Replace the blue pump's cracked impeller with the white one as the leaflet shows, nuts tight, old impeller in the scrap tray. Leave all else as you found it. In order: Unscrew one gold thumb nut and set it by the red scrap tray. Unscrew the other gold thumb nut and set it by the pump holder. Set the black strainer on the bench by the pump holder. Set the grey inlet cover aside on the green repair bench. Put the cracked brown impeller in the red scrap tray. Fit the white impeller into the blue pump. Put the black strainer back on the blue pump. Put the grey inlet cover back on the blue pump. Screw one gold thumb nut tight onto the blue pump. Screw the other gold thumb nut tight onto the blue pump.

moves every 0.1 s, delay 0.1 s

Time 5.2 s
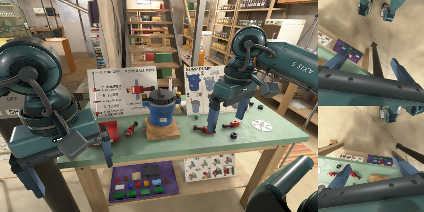C530 R548566340500600500414500448110e610539308 L461567299500600501415500448110e399519257 E469530

hold
B500499500
B501496499
B502491499
B503487498
B504483497
B504479497
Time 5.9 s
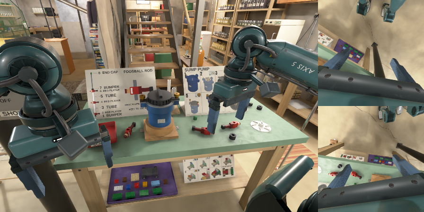C530 R548566340500600500414500448110e611539308 L461567299500600501415500448110e400519258 E469530

B505476497
B506473496
B506470495
B506468495
B507466495
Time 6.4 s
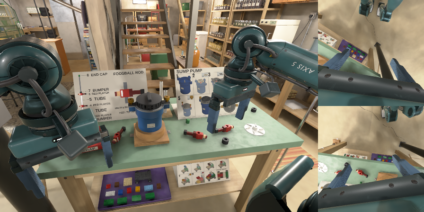C530 R548566340500600500414500448110e612539309 L461568299500600501415500448110e401519259 E469530

B508464495
B508463495
B508463495
B508463495
B507463494
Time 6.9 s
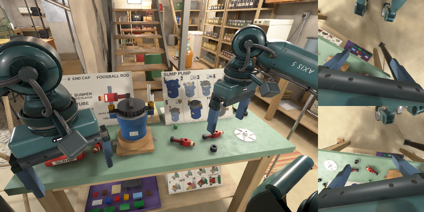C530 R548566340500600500414500448110e612539309 L461567299500600501415500448110e401519259 E469530

B507464494
B507466495
B507468496
B506470496
B506473496
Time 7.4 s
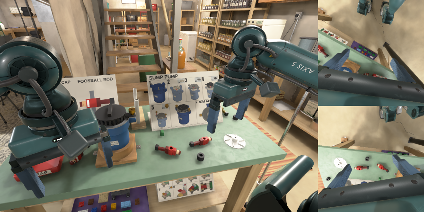C530 R548566340500600500414500448110e612539309 L461567299500600501415500448110e401519259 E469530

B505476496
B504479497
B504483498
B503487498
B502492498
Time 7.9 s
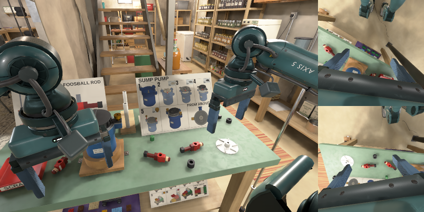C530 R548566340500600500414500448110e610539308 L461567299500600501415500448110e399519258 E469530

B501496499
B501498500
B503495500
B507490500
B511484500
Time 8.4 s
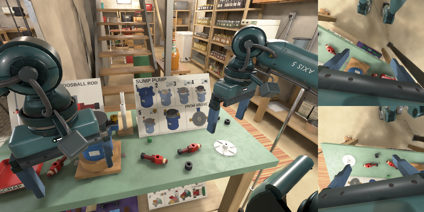C530 R548566340500600501414500448110e611539309 L461567300500600501415501448110e400519259 E469530

B514479500
B517475500
B520472501
B522469501
B523466500
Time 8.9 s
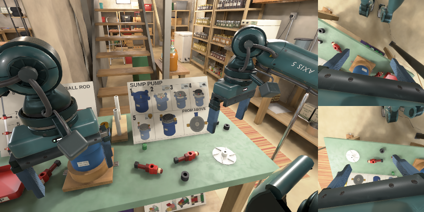C530 R548566340500600501414500448110e611539310 L461567299500600501415500448110e400519260 E469530

B524465500
B525464500
B525464500
B524466500
B523468500
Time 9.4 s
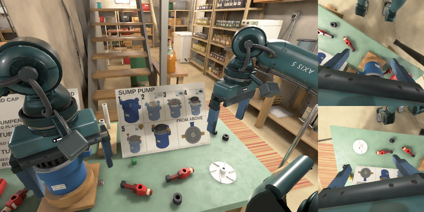C530 R548566340500600500414500448110e611539309 L461568299500600501415500448110e400519259 E469530

B522469500
B519472501
B516476501
B513481500
B510486500
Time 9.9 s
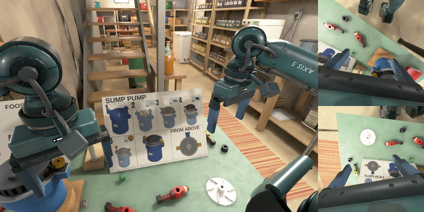C530 R548566340500600500414500448110e610539308 L461567299500600501415500448110e399519258 E469530

B507491500
hold
hold
hold
hold
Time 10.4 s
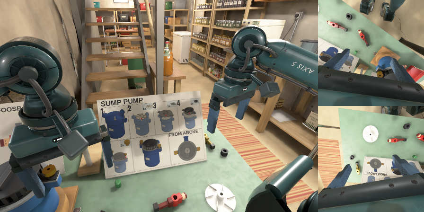C530 R548566340500600500414500448110e610539308 L461567299500600501415500448110e399519258 E469530

hold
hold
hold
E505502
E526509
E558521
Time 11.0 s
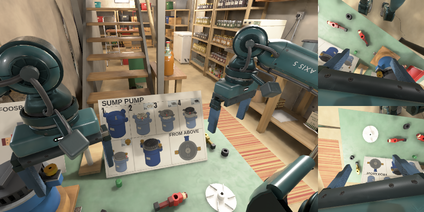C531 R552566339500600500413500451110e613539304 L464567301500600501413500450110e400519261 E471531

E591533
E613541
E619543
E607539
E578528
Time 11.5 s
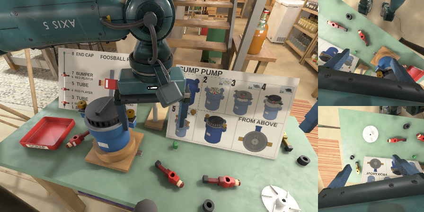C542 R602562297500600500400500505110e636534235 L507563311500600501400500504110e432515311 E503543

hold
hold
hold
hold
hold
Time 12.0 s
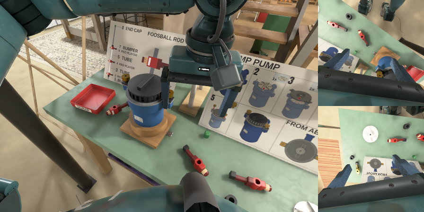C545 R611561282500600500402500520110e635533216 L520562310500600501402500519110e445514321 E511546

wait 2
R500500500500523500460 L492501509500495500460
R500500500500546500460 L482502520500490500460
R499500500500554500460 L473503530500488500460
R500500500500555500460 L468503536500488500460
R500500500500555500460 L465503539500488500460
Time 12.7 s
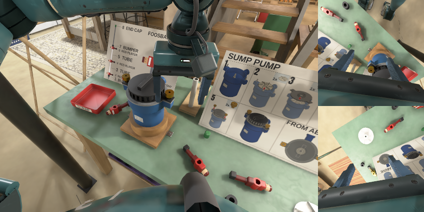C545 R611561281500600500443500582081e635534216 L509563322500600500400500502078e434516321 E511546

R500500500500554500460 L465504540500488500460
R500500500500554500464 L465504541500488501467
R500500500500554500500 L465504540500488501500e477504494
R500500500500555500500 L464504540500487500500e479504494
R500500500500555500500 L465503540500488500500e482503494
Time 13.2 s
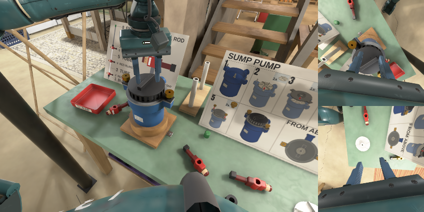C545 R611561281500600500542500591036e635534216 L489565344500600500402500479036e419520318 E511546

R500500500500555500500 L466504539500488500500e487504496
R500500500500555500500 L468503537501488501500
R500500500500555500500 L473503530501488501500
R500500500500554500500 L481502522500489500500
R500500500500554500500 L490501512500493500500
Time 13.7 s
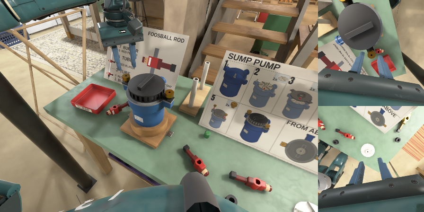C545 R611561281500600500600500508036e635534216 L473567362500600500410500457036e414522317 E511546

R498500501500552500500
R489501507500539500500
R478501513500525500500
R467502520500519500500e498470522
R459502524500518500500
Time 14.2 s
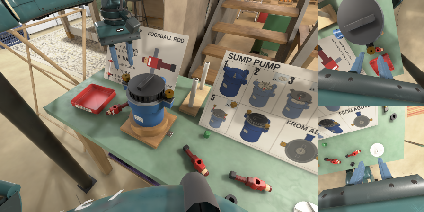C545 R602562287500600500583500444036e635526222 L472567363500600500411500455036e414522317 E511546

R455502526500519500500
R454503527500518500500
R453503528500518500500
R453502528501518501500e476467544
R453502528501518501500
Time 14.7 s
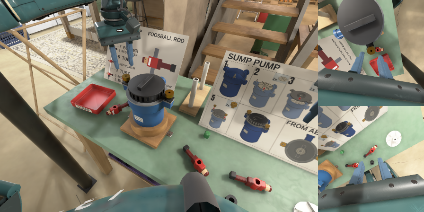C545 R577563302501600500559500419036e626506246 L472567363500600500410500455036e414522317 E511546

R454502528500518500500
R454503528500518500500
R453503528501518501500
R453502529501518501500e460485536
R454502529501518501500
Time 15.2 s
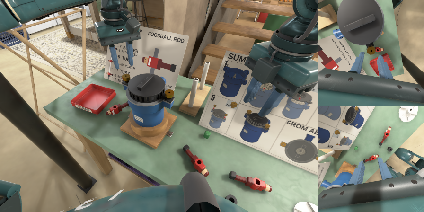C545 R551565317501600499528499404036e606496269 L472567363500600500410500455036e414522317 E511546

R453502529501518500500
R453502529501519500500
R454502528501518501500
R454502528501518501500
R455502527501518500500e449501519
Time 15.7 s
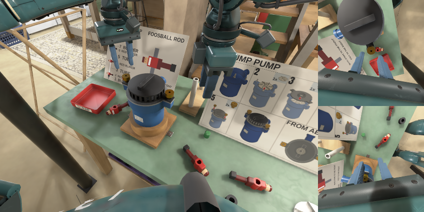C545 R525566332500600500493500400036e581495285 L472567363500600500410500455036e414522317 E511546

R458502526501518500500e451503515
R465501522501518501500e460506512
R474501516501517501500e471507508 L500500500
R487500509501510500500
R496500503500503500500
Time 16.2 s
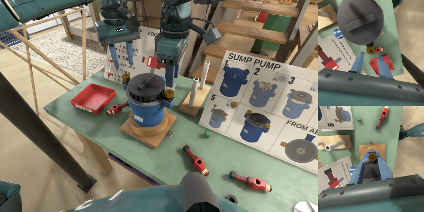C545 R508567342500600500464500407036e561497291 L472567363500600500410500455036e414522316 E511546

hold
hold
R500508498500501500500 L500508500500501500500
R499517497 L500516500
R499521497500501500500 L500520500500501500500
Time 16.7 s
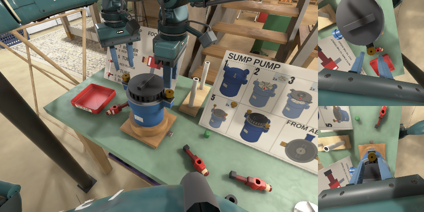C545 R508570341500600500462500407036e561498291 L472570363500600500410500456036e414524317 E511546

R500521498 L500520500
R500518499 L500518500
R500515500 L500515500
R500510500 L500510500
R500506500 L500505500
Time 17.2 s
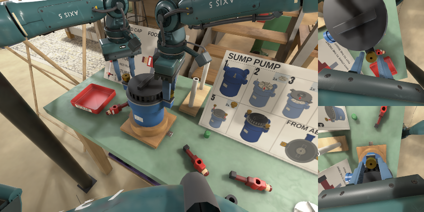C545 R508579341500600500462500408036e561501293 L472579363500600500410500457036e413528317 E511546

L500502500
R500500500
R500499500500500500464 L500500500500500500464
hold
R500500500
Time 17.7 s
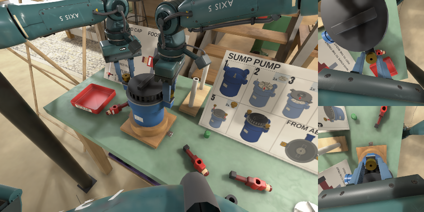C545 R508580341500600500462500408027e561502293 L472580363500600500410500457027e413528317 E511546

hold
hold
hold
R500500500500477500500 L500500500500477500500
R500500500500453500500 L500500500500454500500
R500500500500445500500 L501500500500446501500e500495499
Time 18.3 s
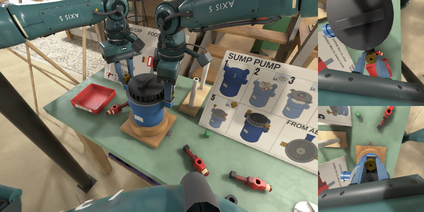C545 R508580341500600500496500400027e563504294 L472580363500600500430500429027e413528317 E511546

R500501500500446500500 L501500500500445501500
R499501500500446500500 L501500500500445501500
R499501500499445500500 L501500501500445501500
R499501500499445500500 L501500501500446501500
R499501500499445500500 L501500501500445500500e501493499
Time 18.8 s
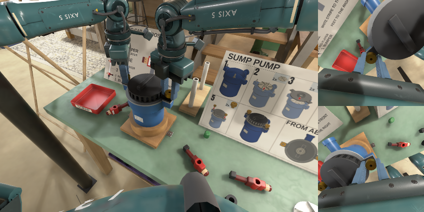C545 R508580341500600500584500446026e567510297 L472580363499600500526500404027e413526317 E511546

R499501499499446500500 L501500501501445500500
R499501499499445500500 L501500502501445500500
R499501499499444500500 L501500502501445500500
R499501500499445500500e502507502 L501501502501445501500
R498501499499445500500 L501501502501445501500
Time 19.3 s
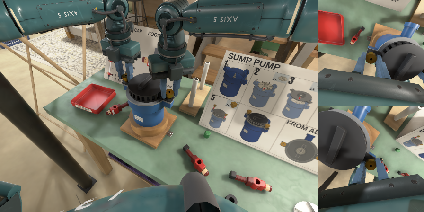C545 R508580341500600500589500546026e569515298 L472580363500600499597500474027e413524317 E511546

R498501499499445500500 L500501502501445501500
R498501499499445500500 L500501502501444501500
R498501499500450500500 L500501502501449501500
R498501499500469500500 L499501502500469501500
R498501499500489500500 L499501502500489501500
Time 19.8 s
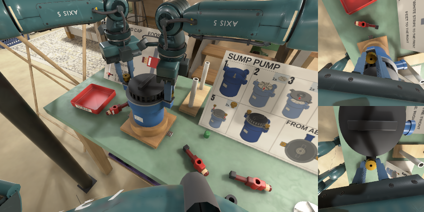C545 R508580341500600500521500598026e570519299 L472580363500600500581500559027e413523316 E511546

hold
hold
R499492500500508500510 L499492502500509501510e502493499
R499483500500519500500 L500484502500520500509
R500482500500535500500 L500483501501534500500
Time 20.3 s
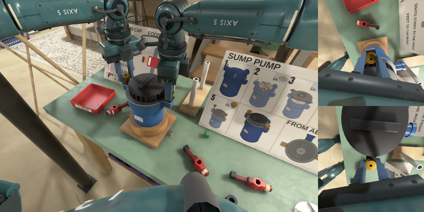C546 R508576341500600500532500595036e570517298 L472576363501600500587500549036e414521316 E511546

R500495499500547500500e497489497 L499495498500547500500
R500501501500553500500e496489497 L500501501500554500500
R500500501500554500500 L499501501500554500500
R500499500501554500500 L500499499500554500500
R501500500501554500500 L500499500500554500500
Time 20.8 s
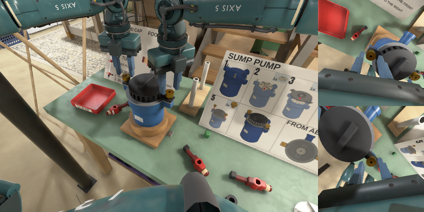C545 R508575341500600500596500527036e568511297 L472575363500600500590500455036e414523316 E511546

R500500500500554500500 L500500501499554499500
R500500500500554501500 L500501500499554499500e500500500
R500500500500554500500 L500500500500554499500
R501500500500554500500 L500499499500554500500
R500500500500554500500e493487495 L500501500500554500500
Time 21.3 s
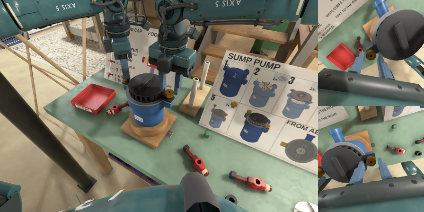C545 R508575341500600500572500431036e566507295 L472575363500600500507500400036e414524317 E511546

R500500500500554500500 L501501500500554499500
R500499500501554500500 L500500500500554499500
R500501500500551500500 L500501500500552500500
R500508500500540500500 L500507500500540500500
R500513501500526500496 L500513500500526500496
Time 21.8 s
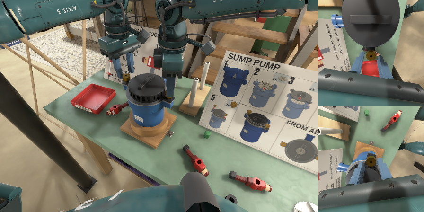C545 R508576341500600500486500401036e562501293 L472576363500600500423500436036e413527317 E511546

R500511500500520500500 L499511500500520500500
R500505500500514500465 L500506500500514500466
R501501500500487500500 L501502500500487500500
R501501501500459500500 L501501500500459500500e501496500
R501501501500448500500 L501501500500448500500
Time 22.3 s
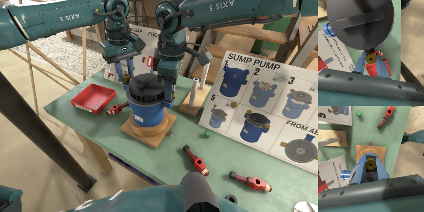C545 R508579341500600500496500400027e563503294 L472579363500600500430500428026e413528317 E511546

R501501501500446500500 L500501500500446500500
R501501501500445500500 L501501500500446500500
R501501501500444500500 L501501500500445501500
R500501501500444500500 L501501500500445501500e502495500
R500501501500444500500 L501501500500445500500
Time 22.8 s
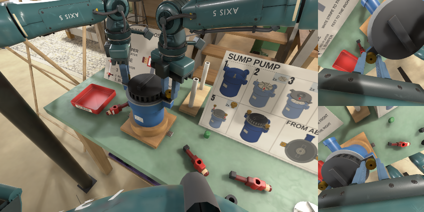C545 R508579341500600500584500445026e567509297 L472579363500600500526500403026e413526317 E511546

R500501501500445500500 L501501500500445500500
R500501500500445500500 L501501500500446500500
R500501500500444500500 L501501500500445501500
R500501500499445500500e501507502 L501501501500445501500e501494500
R500502500499445500500 L501501501501445501500
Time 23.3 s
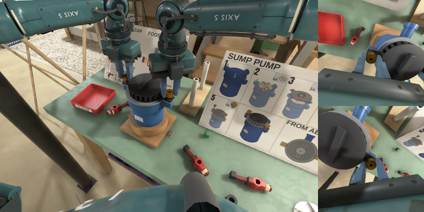C545 R508579341500600500589500545026e569514298 L472579363500600499597500474026e413525317 E511546

R500502500500445500500 L500501501501445501500
R500502500500445500500 L500501501500445501500
R500502500500449499500 L500501501500449501500
R500502500500468499500 L500502501500468501500
hold
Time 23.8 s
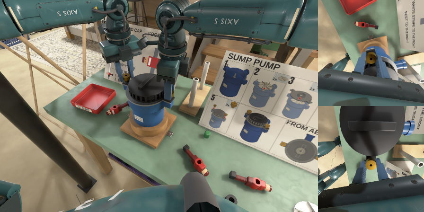C545 R508579341500600500520500598026e570518299 L472579363501600500580500559026e413523316 E511546

hold
R500502500500500500500 L500502501500500501500
hold
hold
R500493500500509500510 L500493501500509500510
R500485501500520500500 L500485501500519500500
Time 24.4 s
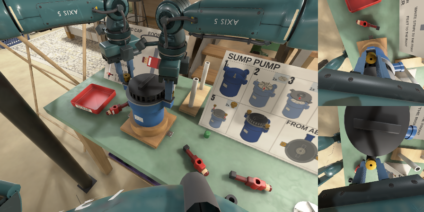C545 R508579341500600500520500598026e570518299 L472579363500600500580500559026e413523316 E511546

R500484500500534500500 L500484501500534500500e502492499
R500495499500547500500 L500494499500548500500
R500501501500553500500e497489497 L500500500500553500500
R500501500500554500500 L500501500500554500500
R500499500501554500500 L500500500500554500500
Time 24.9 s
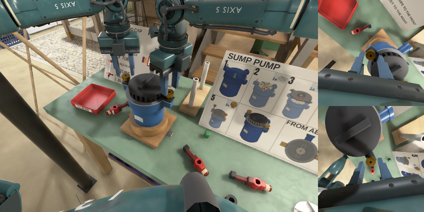C545 R508575341500600500583500555036e569512297 L472575363500600500599500485036e414523316 E511546

R500500500501555500500 L500500500500554500500
R500500500500554500500 L500501500499554499500
R500500500500554500500 L499500500499555499500
R500500500500554500500 L499500500500554499500
R500500500500554500500 L500500500500554500500e501499500
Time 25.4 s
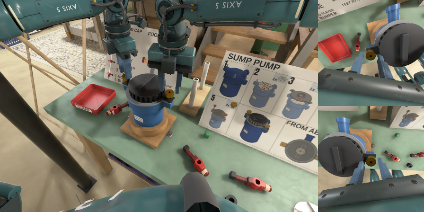C545 R508575341500600500590500456036e567508296 L472575363500600500537500407036e413526317 E511546

R500500501500554500500e492487494 L500500500500554500500
R501500500500554500500 L501500500500554499500
R500499500501554500500 L500501500500554499500
R500501500501552500500 L500501500500552500500
R500507500500539500500 L500507500500539500500
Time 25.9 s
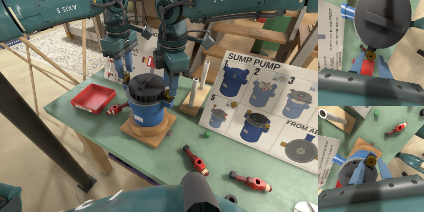C545 R508575341500600500499500400036e562501293 L472575363500600500432500426036e413526317 E511546

R500513500500526501496 L500513500500526500496
R500512500500520500500 L500512500500520500500
R500506500500513500465 L500506500500514500468
R500501500500487500500 L500502500500488500500
R501500501500460500500 L500501500500460500500
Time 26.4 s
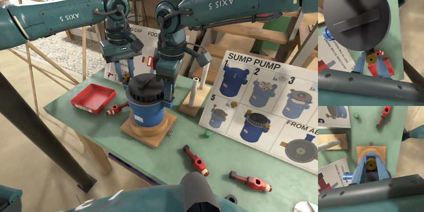C545 R508579341500600500470500405027e561502293 L472579363500600500414500450027e413529317 E511546

R501500501500448500500 L500501500500447500500e501495500
R500500501500446500500 L500501500500445500500
R500501501500445500500 L500501500500445500500
R500501501500445500500 L500501500500445501500
R500501501500445500500 L500501500500445501500
